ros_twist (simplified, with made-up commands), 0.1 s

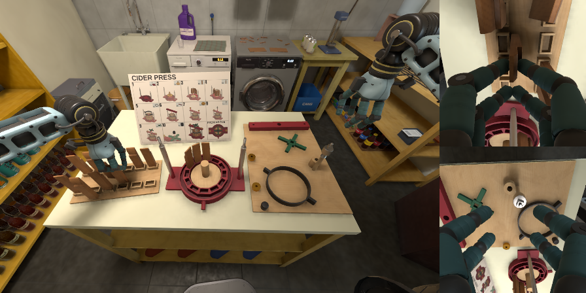R 499 -449 1104, -1 1 -100, -99 15 1, 45, tips 19 -30 131, 19 30 131, -19 30 131, -19 -30 131. L 504 295 961, -1 0 -100, 100 1 -1, 5, tips 19 11 131, 19 -10 131, -19 -7 131, -19 6 132. Base. Head -6 48. Camera 133 -9 1426, 67 -7 -74, -11 -99 0

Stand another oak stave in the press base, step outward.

right_twist: {linear: {x: 0.000, y: 0.000, z: 0.000}, angular: {x: 0.00, y: 0.00, z: 0.00}}
right_gripper: {position: 0.045}
right_thumb: {thumb_x: 0.000, thumb_y: 0.000, thumb_z: 0.000}
right_index: {index_x: 0.000, index_y: 0.000, index_z: 0.000}
right_middle: {middle_x: 0.000, middle_y: 0.000, middle_z: 0.000}
right_ring: {ring_x: 0.000, ring_y: 0.000, ring_z: 0.000}
left_twist: {linear: {x: 0.004, y: 0.002, z: 0.020}, angular: {x: 0.00, y: 0.00, z: 0.00}}
left_gripper: {position: 0.000}
left_thumb: {thumb_x: 0.000, thumb_y: -0.046, thumb_z: -0.033}
left_index: {index_x: 0.000, index_y: 0.058, index_z: -0.055}
left_middle: {middle_x: 0.000, middle_y: 0.067, middle_z: -0.051}
left_ring: {ring_x: 0.000, ring_y: -0.063, ring_z: -0.051}
cmd_vel: {linear: {x: 0.000, y: 0.000}, angular: {z: 0.00}}
head: {pan: 0.00, tilt: 0.00}
